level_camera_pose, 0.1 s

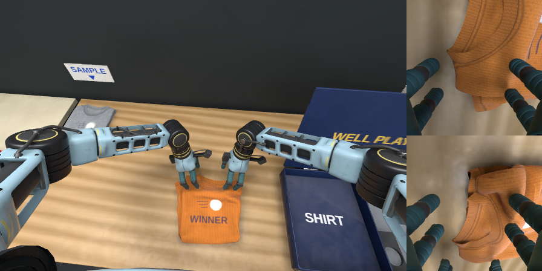R 95 678 300, -19 97 -15, 1 -15 -99, 70, tips 19 -43 132, 19 43 131, -19 43 131, -19 -43 131. L -41 685 306, 19 97 -16, -1 -16 -99, 70, tips 19 43 131, 19 -43 131, -19 -43 131, -19 43 131. Base. Head 6 54. Camera 1535, 0 81 58, 100 0 0
R524669325481597485501485401070t500500500i500500500m500500500r500500500 L490671326519597484499484401070t500500500i500500500m500500500r500500500 B500500500 E500500

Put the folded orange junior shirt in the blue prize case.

R524673325481597486501486401070 L490673326519597485500485401070r500499500 E500499
